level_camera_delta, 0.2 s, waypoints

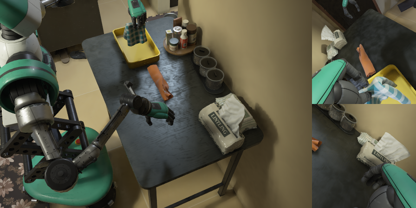R -11 991 686, 1 100 -1, 93 -1 36, 56, tips 15 12 124, 21 82 126, 4 82 125, -13 82 122, -28 85 109. L -125 927 1224, -1 100 6, -37 -6 93, 0, tips 15 -36 124, 21 -51 126, 4 -52 125, -13 -48 122, -27 -49 110. Base. Camera 1127, -2 79 61, 100 2 0

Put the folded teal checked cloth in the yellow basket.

R500500500500500500499t500500500i500499500l500500500 L486507547506500503499t502481493i499512495m501505497r500500500l500500500
